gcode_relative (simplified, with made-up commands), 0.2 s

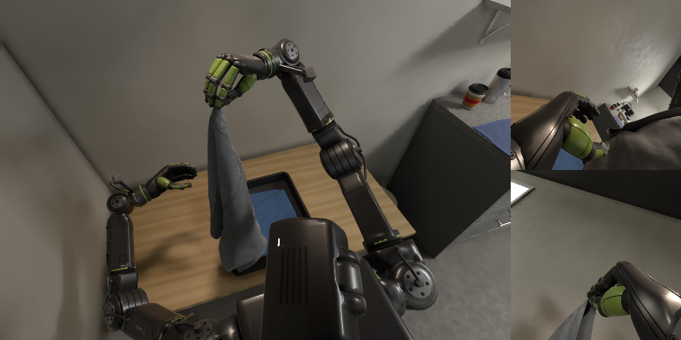R 405 79 712, -43 75 -50, -25 43 87, 0, tips 14 43 124, 22 50 125, 5 50 126, -12 47 122, -27 48 109. L 536 195 375, -37 -93 2, -93 37 -1, 48, tips 15 -15 125, 21 -79 126, 4 -78 125, -12 -79 122, -28 -79 109. Base. Camera -65 127 1029, 64 -16 -75, -29 -96 -4

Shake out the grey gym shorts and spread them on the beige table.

T2 G91 G1 X7.1 Y-5.9 Z-1.1 A-0.1 B0.0 C-2.8 S37.5
T2 M100 (thumb) 0.1 -8.2 -1.0
T2 M100 (index) 0.0 5.7 -1.0
T2 M100 (middle) 0.0 2.7 -1.0
T2 M100 (ring) 0.0 1.6 0.0
